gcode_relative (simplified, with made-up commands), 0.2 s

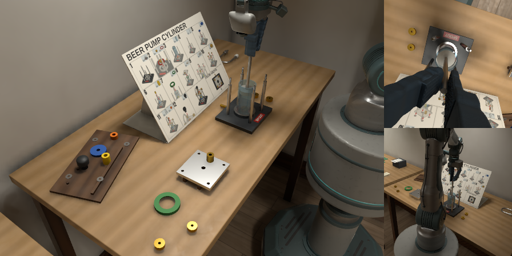R 375 190 246, 0 0 -100, -12 99 0, 9. Base. Camera -114 1008 695, 52 -58 -62, -75 -66 0

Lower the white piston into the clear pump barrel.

G91 G1 X0.1 Y0.5 Z-28.9 A0.0 B0.0 C0.0 S5.9
